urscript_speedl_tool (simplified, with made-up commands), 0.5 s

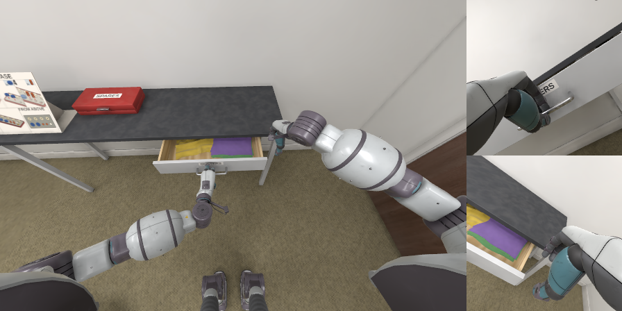R 191 570 446, 0 100 0, -4 0 100, 68, tips 21 14 153, 30 102 155, 6 102 154. L -114 768 394, -2 76 65, 4 65 -76, 6, tips 21 -46 153, 29 -72 154, 6 -73 154. Base. Head -2 56. Camera 1477, 0 83 56, 100 0 0

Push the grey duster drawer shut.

right: speedl(in_tool([0.000, 0.000, 0.000, 0.00, 0.00, 0.00]), a=5)
right: rq_move(110)
right: set_thumb([0.000, 0.000, 0.000])
right: set_index([0.000, 0.000, 0.000])
right: set_middle([0.000, 0.000, 0.000])
left: speedl(in_tool([0.001, -0.102, 0.087, 0.00, 0.01, 0.01]), a=5)
left: rq_move(255)
left: set_thumb([0.000, 0.000, 0.000])
left: set_index([0.000, 0.000, 0.000])
left: set_middle([0.000, 0.000, 0.000])
set_base([0.000, 0.000, 0.000])
set_head([0.00, 0.00])
